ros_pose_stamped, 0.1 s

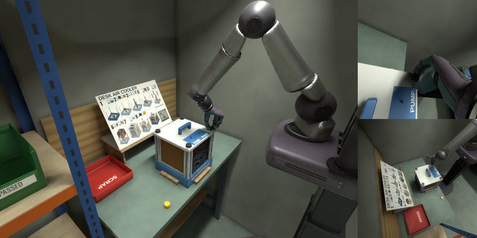R 450 -14 255, 1 1 -100, -36 -93 -2, 19, tips 15 29 124, 24 64 124, 6 62 125, -10 43 56, -22 42 51. Base. Camera 47 757 735, 56 -70 -46, -78 -63 1
pose: {position: {x: 0.4497, y: -0.0144, z: 0.2555}, orientation: {x: -0.983, y: 0.183, z: -0.006, w: 0.007}}
gripper: {position: 0.0191}
thumb: {thumb_x: 0.0154, thumb_y: 0.0289, thumb_z: 0.1242}
index: {index_x: 0.0236, index_y: 0.0637, index_z: 0.1244}
middle: {middle_x: 0.0056, middle_y: 0.0624, middle_z: 0.1249}
ring: {ring_x: -0.0103, ring_y: 0.0426, ring_z: 0.0556}
little: {little_x: -0.0220, little_y: 0.0421, little_z: 0.0511}
base: {forward: 0.0000, left: 0.0000, turn_left: 0.000}

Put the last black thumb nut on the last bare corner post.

pose: {position: {x: 0.4497, y: -0.0163, z: 0.2539}, orientation: {x: -0.922, y: 0.388, z: -0.004, w: 0.008}}
gripper: {position: 0.0041}
thumb: {thumb_x: 0.0168, thumb_y: 0.0457, thumb_z: 0.1192}
index: {index_x: 0.0225, index_y: 0.0564, index_z: 0.1222}
middle: {middle_x: 0.0055, middle_y: 0.0542, middle_z: 0.1221}
ring: {ring_x: -0.0104, ring_y: 0.0429, ring_z: 0.0552}
little: {little_x: -0.0214, little_y: 0.0412, little_z: 0.0517}
